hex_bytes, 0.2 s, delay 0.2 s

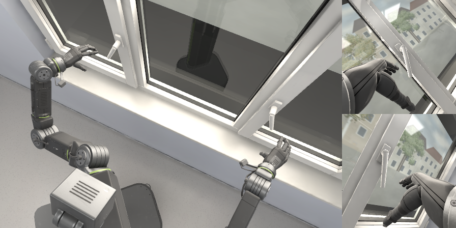R 417 894 235, 28 76 59, 66 -60 45, 81, tips 13 -10 103, 18 89 104, 3 90 105, -11 90 102, -24 88 86. L -329 875 606, 49 79 37, -59 61 -53, 81, tips 13 10 103, 18 -89 104, 3 -90 105, -11 -90 102, -24 -88 86. Camera 2221, 2 92 38, 100 -3 0

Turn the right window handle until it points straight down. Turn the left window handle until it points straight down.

7F580A80D7FF7E37F80008008008008008008008008008008008008008008008007F67FF803800800800000800800800800800800800800800800800800800800800
